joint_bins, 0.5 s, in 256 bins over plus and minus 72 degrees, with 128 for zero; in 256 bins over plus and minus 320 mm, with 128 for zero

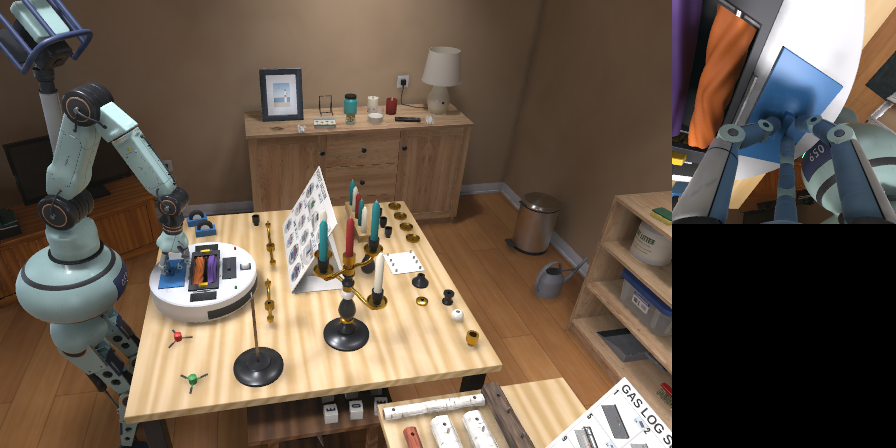R joints 21 16 131 -2 39 162, 294 -124 96, -17 1 -99, -99 1 17, 21, tips 0 -13 147, 16 14 149, -16 14 149. Torso joints 319. Base. Camera 560 -1471 1080, 17 83 -53, 98 -19 2

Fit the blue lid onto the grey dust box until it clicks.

128 128 129 128 128 128 66 128 121 128 129 127 128 127 127 128 128 128 128 128
